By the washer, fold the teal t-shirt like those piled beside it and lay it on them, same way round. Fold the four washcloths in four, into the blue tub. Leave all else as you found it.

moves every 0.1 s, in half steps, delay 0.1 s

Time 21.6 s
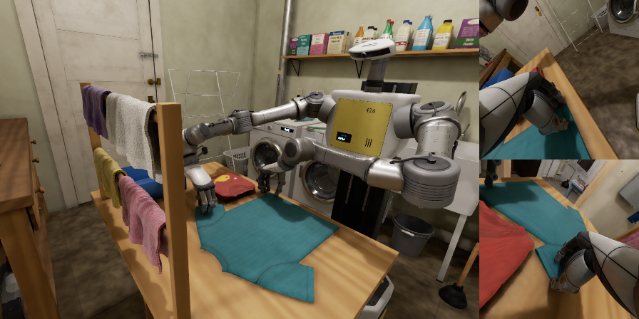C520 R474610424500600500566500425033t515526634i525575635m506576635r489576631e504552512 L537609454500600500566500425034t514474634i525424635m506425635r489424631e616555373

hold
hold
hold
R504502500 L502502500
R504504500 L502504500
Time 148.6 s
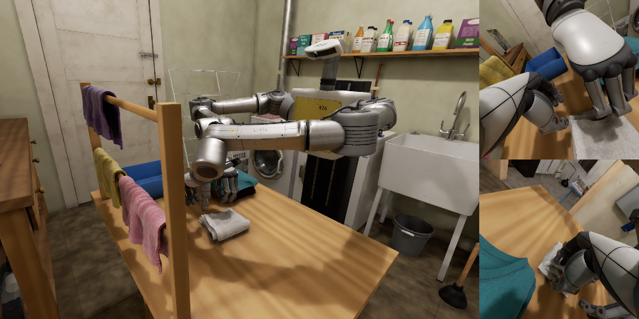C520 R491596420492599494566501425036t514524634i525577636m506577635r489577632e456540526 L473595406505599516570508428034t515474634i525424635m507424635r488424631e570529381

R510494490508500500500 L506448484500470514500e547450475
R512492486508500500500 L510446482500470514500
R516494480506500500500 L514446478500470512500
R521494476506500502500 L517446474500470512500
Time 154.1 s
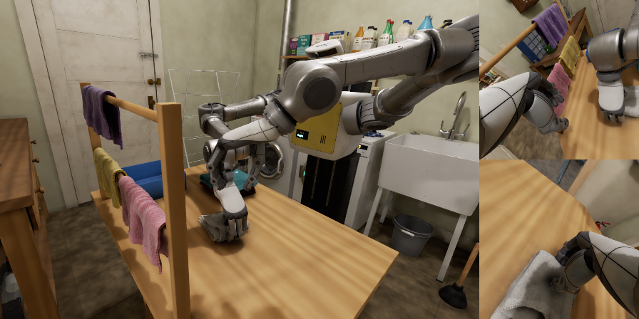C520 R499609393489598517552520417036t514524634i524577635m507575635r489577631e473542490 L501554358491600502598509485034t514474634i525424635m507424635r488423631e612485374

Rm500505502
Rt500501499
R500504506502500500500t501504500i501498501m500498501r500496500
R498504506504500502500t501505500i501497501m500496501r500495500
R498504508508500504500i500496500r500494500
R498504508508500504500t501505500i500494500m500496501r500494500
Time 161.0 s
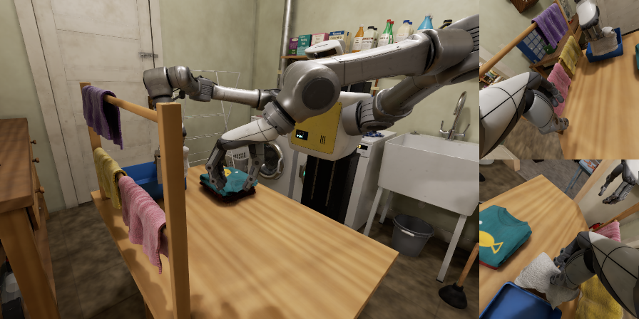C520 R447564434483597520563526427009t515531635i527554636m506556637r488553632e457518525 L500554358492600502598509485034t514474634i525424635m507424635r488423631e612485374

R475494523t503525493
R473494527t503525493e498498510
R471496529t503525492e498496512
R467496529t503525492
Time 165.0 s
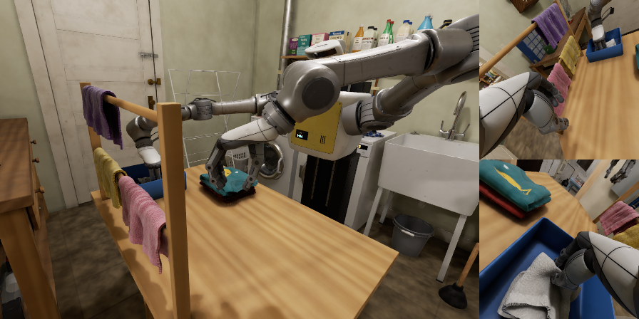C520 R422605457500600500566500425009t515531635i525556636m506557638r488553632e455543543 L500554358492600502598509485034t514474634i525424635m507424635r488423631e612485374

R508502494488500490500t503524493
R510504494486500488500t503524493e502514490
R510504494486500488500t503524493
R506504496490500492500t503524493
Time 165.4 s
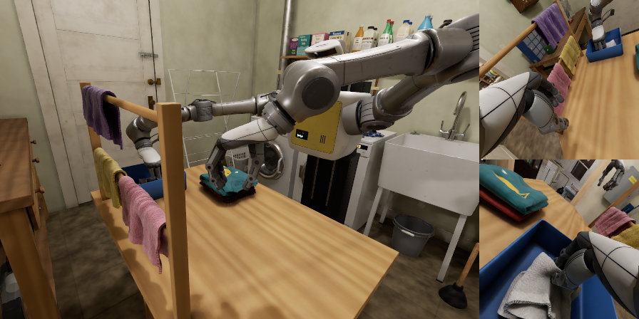C520 R423605455507599491565489425009t515532635i526556636m506557638r488553632e455545543 L500553358492600502598509485034t514474634i525424635m507424635r488423631e612485374

Rt503524493
R504504500t503523493
R504504500500500498500t503523493
Rt503523493
Rt503523494
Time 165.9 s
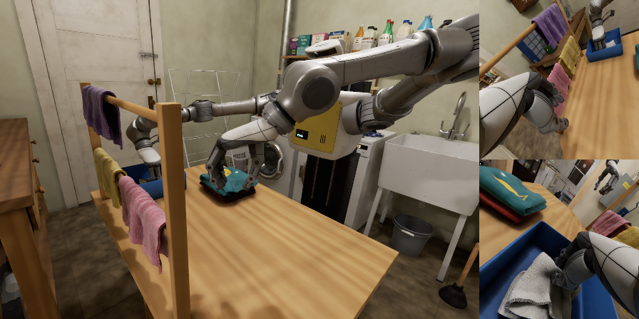C520 R424605455508599489565487425009t515532635i526556636m506557638r488553632e455545543 L500554358492600502598509485034t514474634i525424635m507424635r488423631e612485374

R504504502496500496500t502517495i498492497m500495496r500503500
R504504502494500494500t501506498i499505499m500506497r500508500
R504504500494500494500t500498499i499513500m500513498r500521501
R504500500494500494500t499496500i499514500m500513499r500517500
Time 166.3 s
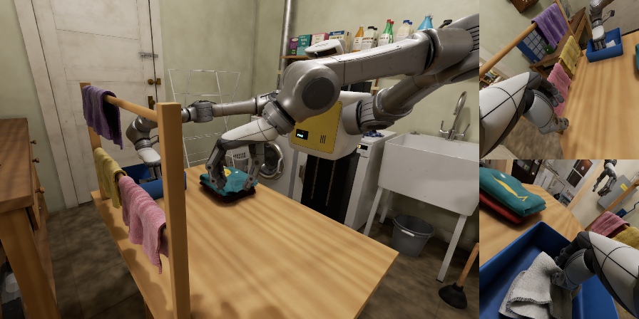C520 R424605455511599487565483426012t516533634i526561637m507563637r488559632e455547543 L500554358492600502598509485034t514474634i525424635m507424635r488423631e612485374

R504498500494500494500t499495500i499511498m500509499r501512498
R504496500494500494500i500505498m500503499r500502499
R504496500492500494500t499496500i500500499
R504494498492500492500
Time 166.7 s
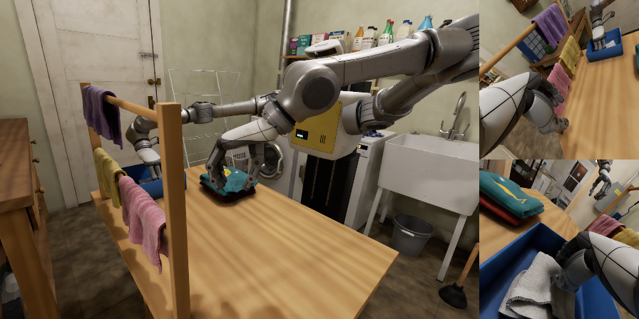C520 R424605454515597483564477427027t515530634i525574635m507572635r489574631e455548543 L500554358492600502598509485034t514474634i525424635m507424635r488423631e612485374

R504492498490500490500t500500501i500501500r500499500
R506490498488500490500t501507499i500500499m500499499r500496500
R508488498488500490500t501513497i500497499m500497499
R506484498488500490500t501514496i499494499m500496499
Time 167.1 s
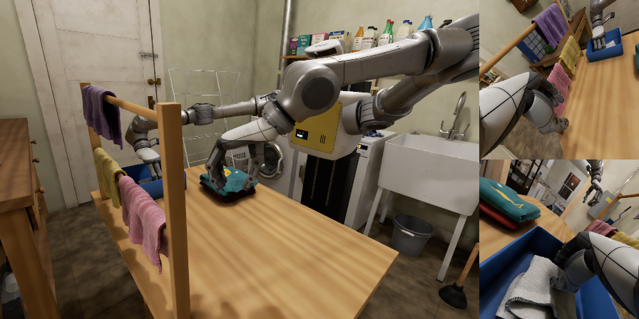C520 R425603453520595477563469428027t515530634i525573635m507572635r488572631e456550543 L500554358492600502598509485034t514474634i525424635m507424635r488423631e612485374

R506474498t499495501i500502501m500501501r500502500
R506464498t498492502i500504501
R504452498t498490502i501502501m500502501
R504444500t499496501e496472498
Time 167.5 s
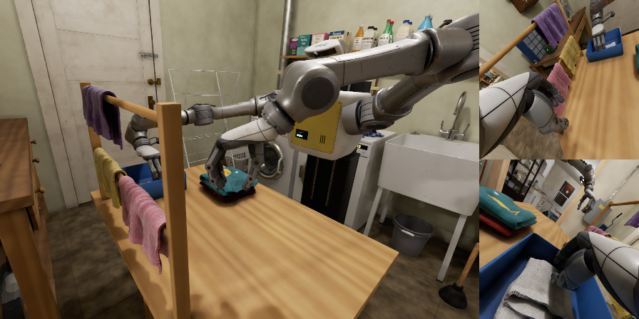C520 R426597453524593472561463430024t516532634i525573635m507572635r488571631e455548544 L500554358492600502598509485034t514474634i525424635m507424635r488423631e612485374

R504440502502504502500e492464504
R504442502504506502500
R504438504504510504500
R504438506506512504500
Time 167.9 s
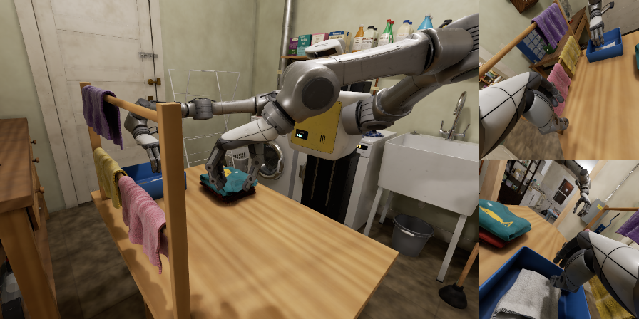C520 R426585453522594473559465428026t515529634i525572635m507572635r488572632e454541548 L500554358492600502598509485034t514474634i525424635m507424635r488423631e612485374

R504434512508512504500
R502432514508512506500
R502430516506514506500e500454522 Le490506498
R502432514506512504500e504456518
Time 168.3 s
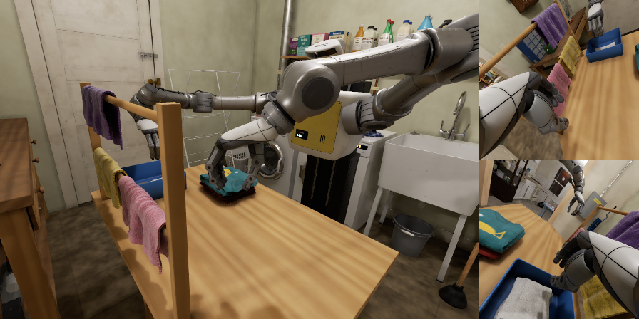C520 R426573455517596476554471421026t515529634i525572635m507572635r488572632e454534553 L500554358492600502598509485034t514474634i525424635m507424635r488423631e612485374

R502456510504508502500e498474504
R504484504
hold
hold
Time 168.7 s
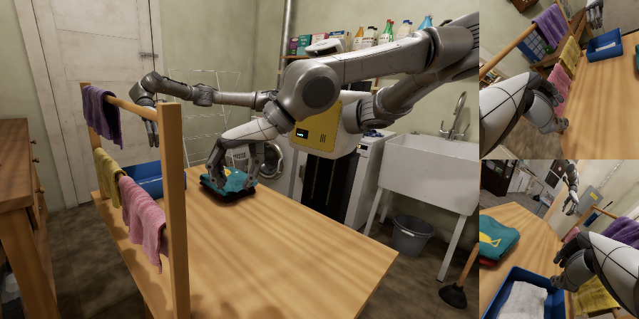C520 R426564457513597478550474417026t515529634i525572635m507572635r488572632e455528557 L500553358492600502598509485034t514474634i525424635m507424635r488423631e611484374

R502492502498504500500t500499500i500501500m500502500r500502500 L498494512498494500500t500502500i500498500m500498500r500498500
R502484502498510500500t499495500i500505500m500505500r500505500 L493492524498490500500t499505500i500495500m500495500r500495500
R502480504498512500500t499492500i500508500m500508500r500509500 L489488532500488500500t499505500i500495500m500494500r500495500
R502480504498514500500t499492500i500508500m500508500r500508500 L487490532500486500500m500496500
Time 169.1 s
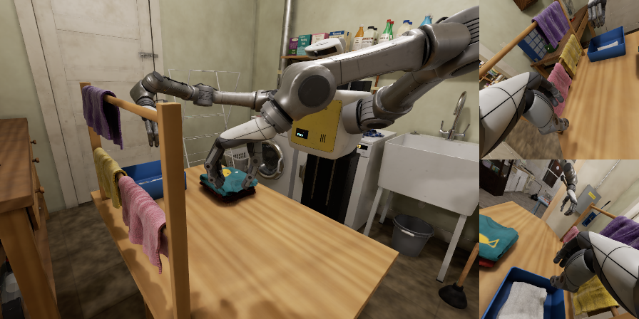C520 R426563457513596477547473416029t515528634i525573635m507574635r488574632e455527559 L499553360492600501599508488038t514476634i525422635m507422635r488421631e611481376

R502480502496516500500 L485492534500484500500t500502500
R502478500496516500500 L483490536500484502500e463450543
R500476502496518500500 L481488538500482502500e455444553
R500474502496520500500 L481486538498482500500e449442563
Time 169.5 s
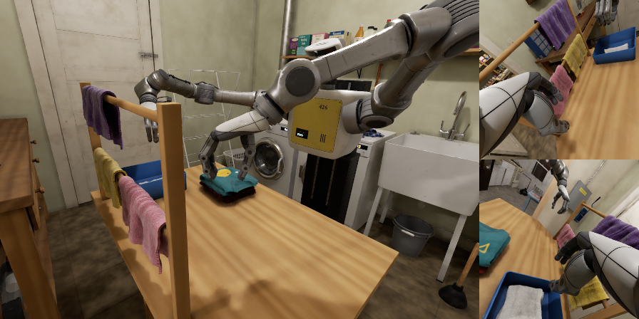C520 R425558457510596473536471411045t514520634i525581635m507582635r488582632e456524565 L495551368491600500600509501045t514480634i525419635m507418635r488418631e604468386

R502472502496520500500 L479486540498480500500
R500470500496522500500 L477484539500480500500
R500470500496522500500 L475482537500478500500
R500470498496522500500 L475482535498478500500e448468573
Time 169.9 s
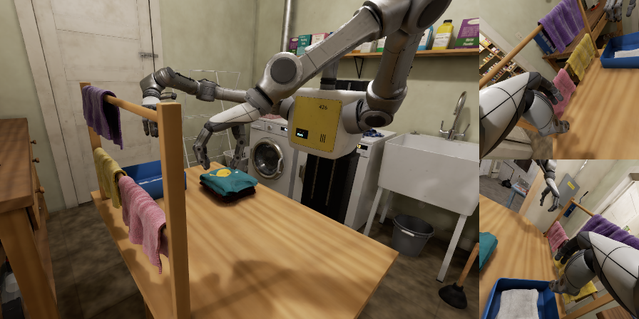C520 R424553457506595469521469407045t514520634i525581635m507582635r488582632e458520571 L490548376491600499598509516045t514480634i525419635m507418635r488418631e591455405

R500470498496524500500 L477482536498478500500e475488531
R502468496496524500500 L477484536500478500500e490500506
R502468496498524500500 L475480535502476502500e488504502
R500466496496524500500 L471478537500474504500e484506504
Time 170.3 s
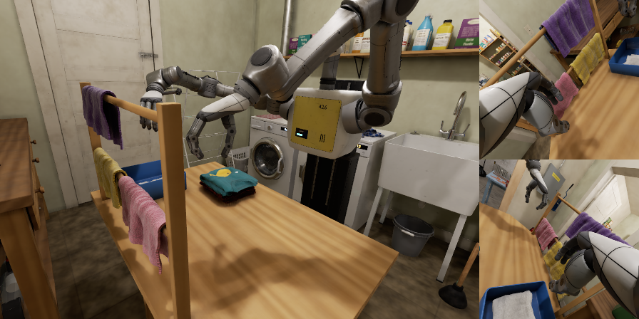C520 R424547457501594467506467406045t514520634i525581635m507582635r488582632e459517574 L485545383493600497595508530045t514480634i525419635m507418635r488418631e589453410

R498466498496526502500 L471478537498478506500e488510498
R498466498496526502500 L473476537494486512500e494516484
R500464496494526500500 L473476533490490518500e501524468
R500464492492526502500 L473474529488492522500e499532458
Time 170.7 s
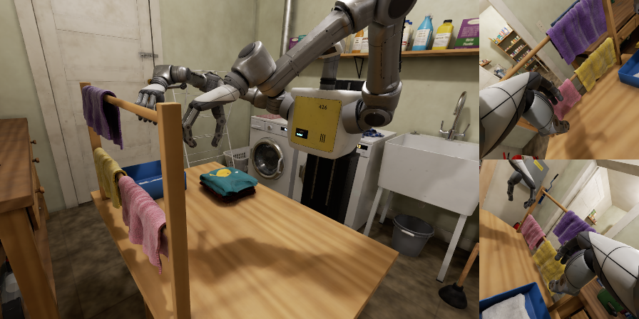C520 R422540456494593464486464408045t514520634i525581635m507582635r488582632e462511578 L477540392487599492588515545045t514480634i525419635m507418635r488418631e588455408

R498464494488524506500 L469474529487494524500e493538456
R496466494484520508500 L467472527487496524500e487540462
R494468492482518510500 L463472525486496522500e478536478
R490468490480518512500 L464470521486496522500e472528493
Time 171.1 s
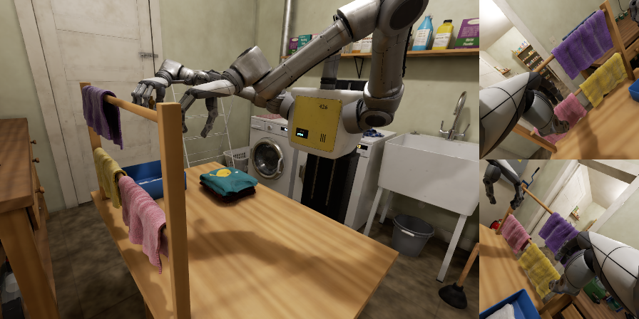C520 R421533454485590459474456414045t514520634i525581635m507582635r488582632e463510580 L471535396474595483583531546045t514480634i525419635m507418635r488418631e587460402

R488466486480518512500 L464470519488496522500e468522501
R488468484482516510500 L464470517488496522500e464520505
R488468482482516510500 L462472513486496522500e462520507
R486470482482516510500 L462472511486496522500e460520511
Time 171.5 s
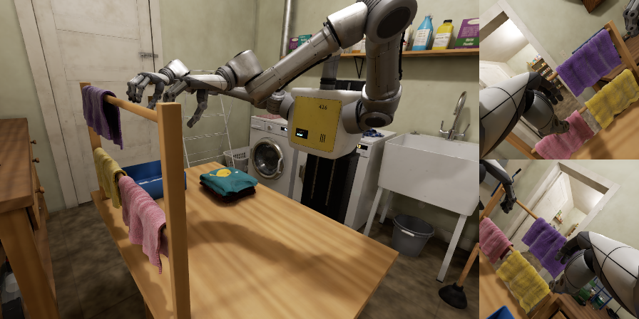C520 R418526451473582450468443424045t514520634i525581635m507582635r488582632e462515580 L461528400460587472575549545045t514480634i525419635m507418635r488418631e582464402

R482470480482516510500 L462470511488496522500
R482470480484516510500 L462470509488496520500
R482472480484516510500 L462470505488496520500
R482474478484516510500 L464470503490496518500
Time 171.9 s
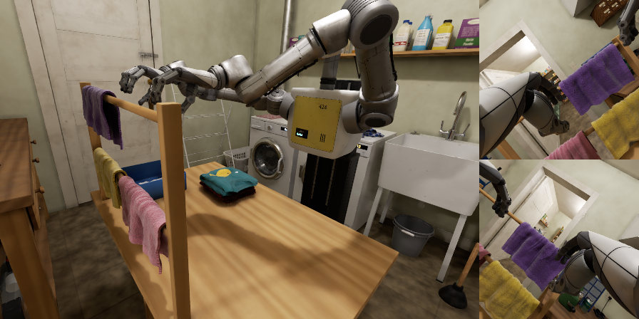C520 R413519447461573444464432436045t514520634i525581635m507582635r488582632e459523575 L452521402449577463565563542045t514480634i525419635m507418635r488418631e574467404

R482476478486514508500e487538460 L466472501490496518500
R484476478486514508500e489532460 L468472499490496518500e466520519
R486476480486514508500 L470474499490496516500
R486478482488512508500 L472474501490496514500
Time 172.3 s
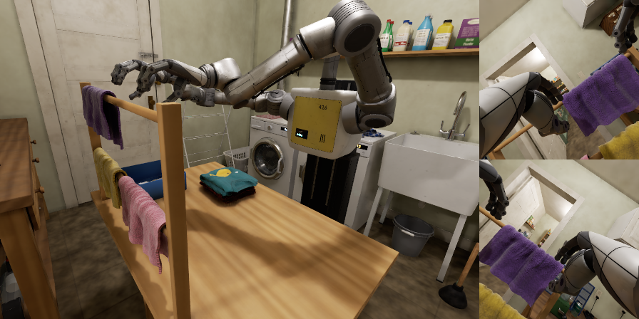C520 R408513442450563441462423450045t514520634i525581635m507582635r488582632e456531566 L442514403440566454554575538045t514480634i525419635m507418635r488418631e566471409

R486478482490510508500 L474476499492496514500
R488480482490510508500 L474476497492498514500
R490482484490510506500 L476480495492498512500
R490484486492508506500 L480482496494498512500
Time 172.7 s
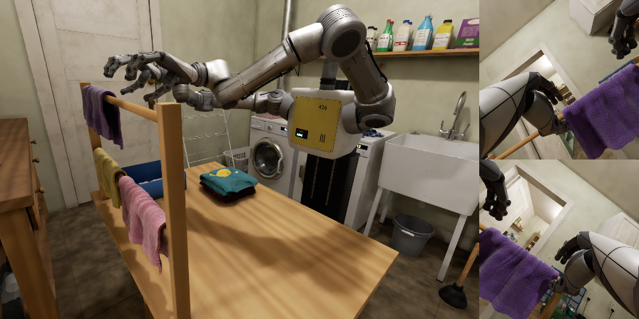C520 R404509438442556440462417459045t514520634i525581635m507582635r488582632e455537558 L435509402435557449545582534045t514480634i525419635m507418635r488418631e561475412

R496488490494506504500 L490486498496498508500
hold
L504496500
hold
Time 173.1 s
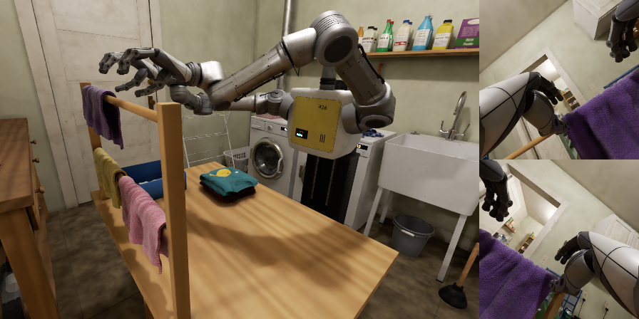C520 R403507436439553441462415463045t514520634i525581635m507582635r488582632e455538556 L433507401434553447542585533045t514480634i525419635m507418635r488418631e560477412

hold
hold
hold
R504496498 L508498498
hold
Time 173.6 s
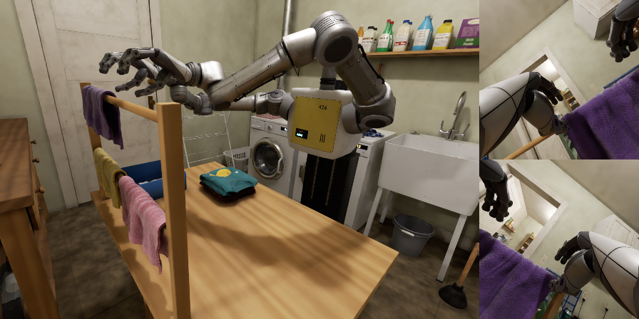C520 R403507436439553441462415463045t514520634i525581635m507582635r488582632e455538555 L433507401434553447541585533045t514480634i525419635m507418635r488418631e560477412

R504496498 L506496498
hold
hold
R498502494 L498502494e490508504
R492506488 L490508488e484516504
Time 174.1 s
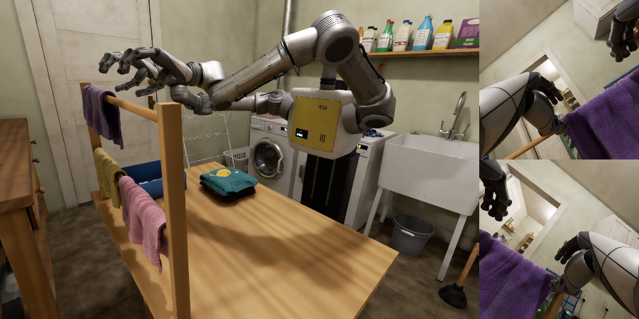C520 R402507436439553441462415463045t514520634i525581635m507582635r488582632e455538555 L433507401434553447541585533045t514480634i525419635m507418635r488418631e560477412

R486512484 L484512484e480526502
R480516482 L482516482e478532502
R480516480 L480518482e478534502
R480514480500502502500 L480516480e476536501
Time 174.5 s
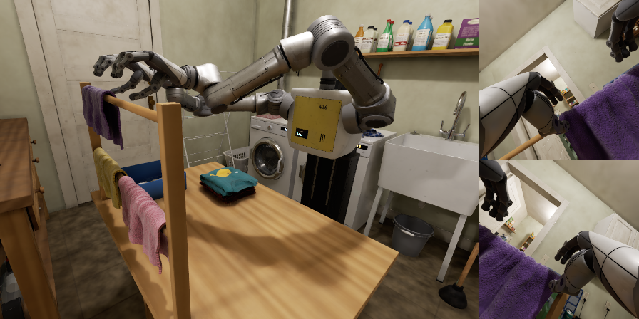C520 R399510433439553441462415463045t514520634i525581635m507582635r488582632e455540552 L429510398434553447542585533045t514480634i525419635m507418635r488418631e557480412

R480514480 L480516480500498502500e478536504
R482516480 L482514482
R484512484 L484512484
R490508488500502500500 L488510488
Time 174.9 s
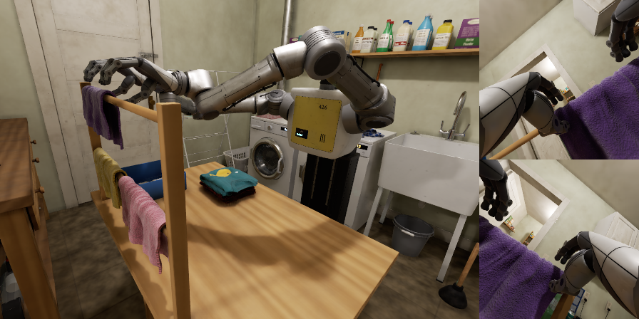C520 R393514428439553441462415463045t514520634i525581635m507582635r488582632e455544545 L424514393434553446541585533045t514480634i525419635m507418635r488418631e553487413

R496502494
L504498498
hold
L504498500
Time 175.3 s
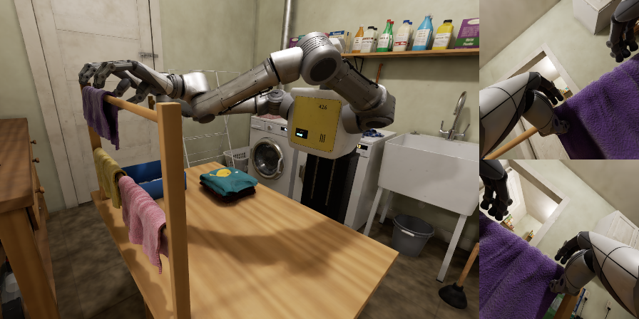C520 R392515427438553442462415464045t514520634i525581635m507582635r488582632e455544544 L422515392434552446541585533045t514480634i525419635m507418635r488418631e552488413

hold
hold
hold
hold
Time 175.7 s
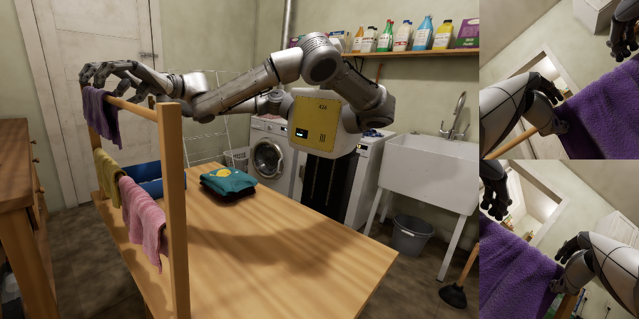C520 R392515427438553442462415464045t514520634i525581635m507582635r488582632e455544544 L422515392434553446541585533045t514480634i525419635m507418635r488418631e552489413

hold
hold
hold
hold
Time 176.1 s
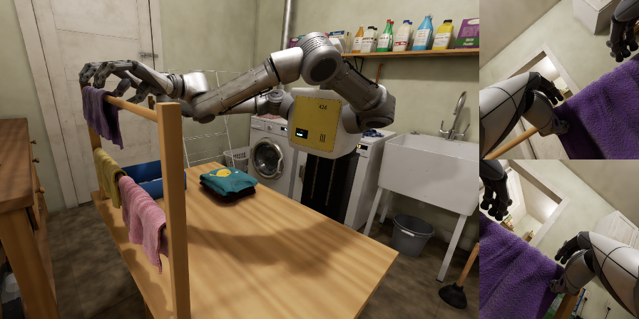C520 R392515427438553442462415464045t514520634i525581635m507582635r488582632e455544544 L422515392434552446541585533045t514480634i525419635m507418635r488418631e552489413

hold
hold
hold
hold
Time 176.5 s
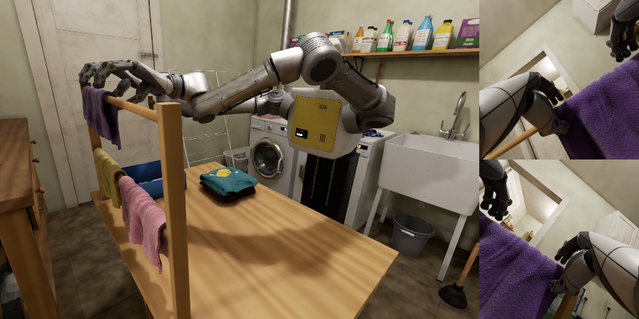C520 R392515427438553442462415464045t514520634i525581635m507582635r488582632e455544544 L422515392434552446541585533045t514480634i525419635m507418635r488418631e552489413

hold
hold
hold
hold
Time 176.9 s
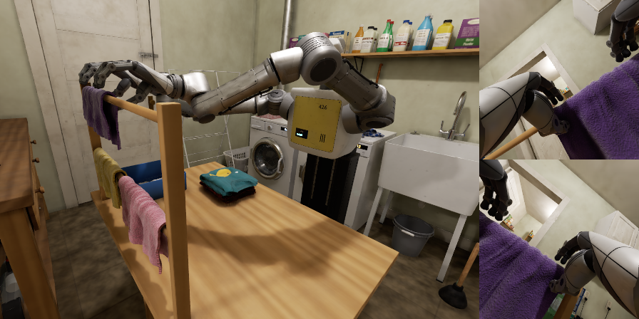C520 R392515427438553442462415464045t514520634i525581635m507582635r488582632e455544544 L422515392434552446541585533045t514480634i525419635m507418635r488418631e552489413

hold
hold
hold
hold
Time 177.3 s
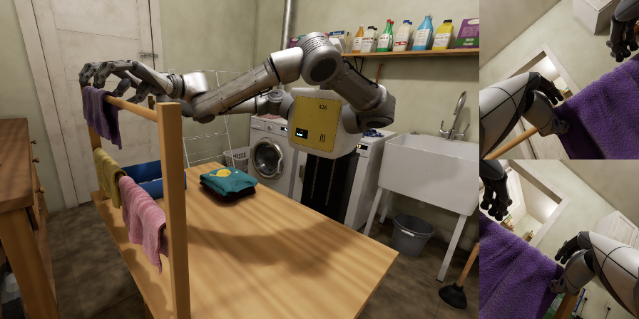C520 R392515427438553442462415464045t514520634i525581635m507582635r488582632e455544544 L422515392434552446541585533045t514480634i525419635m507418635r488418631e552489413

hold
hold
hold
hold
Rt500502500r500499500 Lt500498500
